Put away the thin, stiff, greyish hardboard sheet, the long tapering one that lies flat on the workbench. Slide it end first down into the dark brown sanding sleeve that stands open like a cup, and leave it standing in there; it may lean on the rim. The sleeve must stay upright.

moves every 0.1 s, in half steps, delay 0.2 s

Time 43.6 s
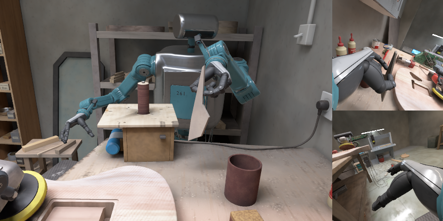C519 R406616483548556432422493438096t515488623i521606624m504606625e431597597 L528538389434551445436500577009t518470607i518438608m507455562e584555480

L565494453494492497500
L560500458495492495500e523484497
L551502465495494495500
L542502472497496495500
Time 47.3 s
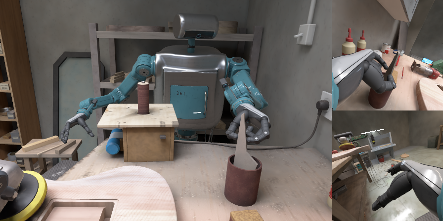C519 R406616483548556432422493438096t515488623i521606624m504606625e431597597 L550565375444548433429513569013t518473608i518435609m507455562e596570483

Lm500502507
Lt499504499m500501507
Li499498500m500500506
hold
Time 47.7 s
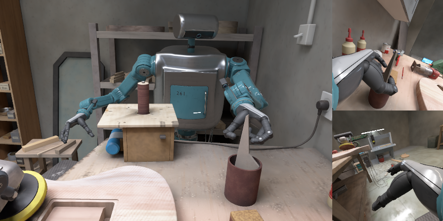C519 R406616483548556432422493438096t515488623i521606624m504606625e431597597 L551565375444548433429513569025t517482607i517425608m507457570e596570483

hold
Lm499500501
L504496503
L510486512
L519474523
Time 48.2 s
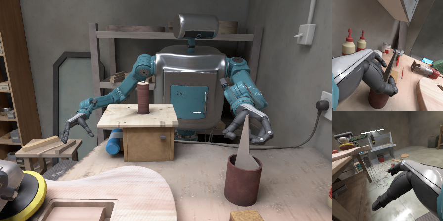C519 R406616483548556432422493438096t515488623i521606624m504606625e431597597 L551565375444548433429513569026t517482607i516425608m506457573e596570483

L527460536
L530450547
L530442559e550500507
L529436567e550496507
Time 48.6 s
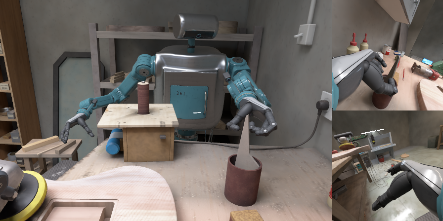C519 R406616483548556432422493438096t515488623i521606624m504606625e431597597 L555559381444548433429513569026t517482607i516425608m506457574e603572484

L524438570e542494506
L521442566e534492505
L518450557e526490504
L516458547e520488503
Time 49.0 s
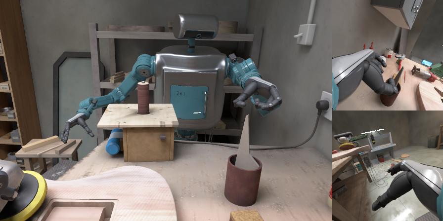C519 R406616483548556432422493438096t515488623i521606624m504606625e431597597 L561546394444548433429513569026t517482607i516425608m506457574e612571486

L508476527
hold
L500500500
hold
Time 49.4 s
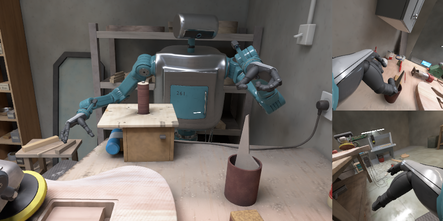C519 R406616483548556432422493438096t515488623i521606624m504606625e431597597 L563539402444548433429513569026t517482607i516425608m506457574e614570486

hold
hold
hold
hold
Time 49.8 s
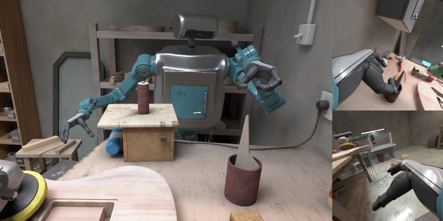C519 R406616483548556432422493438096t515488623i521606624m504606625e431597597 L563539403444548433429513569026t517482607i516425608m506457574e614569486

hold
hold
hold
hold
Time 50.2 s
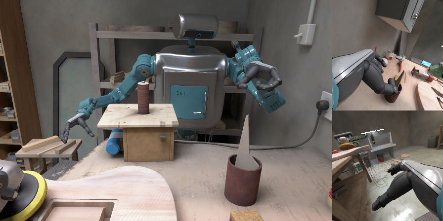C519 R406616483548556432422493438096t515488623i521606624m504606625e431597597 L563539402444548433429513569026t517482607i516425608m506457574e614569486

done
